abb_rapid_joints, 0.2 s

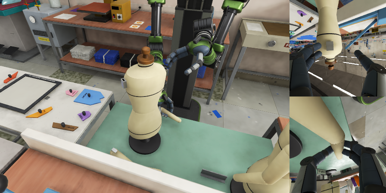R joints -18 11 93 -3 -68 -131, 570 -2 64, -2 45 -89, -93 33 19, 18, tips 0 -17 144, 12 19 146, -12 16 145. L joints -21 17 125 -28 -70 -95, 656 26 407, 75 -51 -42, 61 78 14, 83, tips 0 51 146, 12 -48 147, -12 -48 146. Torso joints 567. Base. Camera 1229 81 742, -72 -24 -65, -31 95 1
T_ROB_R: MoveAbsJ [-18.2,11.0,93.4,-3.1,-67.9,-131.0], vmax, fine, tool0;
T_ROB_R: g_MoveTo 17.9;
T_ROB_R: Set_thumb [0.0,-17.3,143.6];
T_ROB_R: Set_index [11.5,19.0,146.1];
T_ROB_R: Set_middle [-11.5,16.4,145.1];
T_ROB_L: MoveAbsJ [-20.7,17.4,125.0,-28.4,-69.6,-95.2], vmax, fine, tool0;
T_ROB_L: g_MoveTo 82.5;
T_ROB_L: Set_thumb [0.0,51.5,145.7];
T_ROB_L: Set_index [11.5,-48.2,146.5];
T_ROB_L: Set_middle [-11.5,-48.1,146.5];
Set_torso [567.4];
Set_base [0.0,0.0,0.0];

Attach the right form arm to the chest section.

T_ROB_R: MoveAbsJ [-22.6,17.4,87.6,-6.4,-79.0,-119.0], vmax, fine, tool0;
T_ROB_R: g_MoveTo 2.3;
T_ROB_R: Set_thumb [0.0,1.8,135.7];
T_ROB_R: Set_index [11.5,-1.0,138.1];
T_ROB_R: Set_middle [-11.5,2.4,140.1];
T_ROB_L: MoveAbsJ [-19.3,12.2,133.5,-36.0,-70.9,-101.9], vmax, fine, tool0;
T_ROB_L: g_MoveTo 62.8;
T_ROB_L: Set_thumb [0.0,40.5,145.7];
T_ROB_L: Set_index [11.5,-36.1,146.5];
T_ROB_L: Set_middle [-11.5,-36.1,146.4];
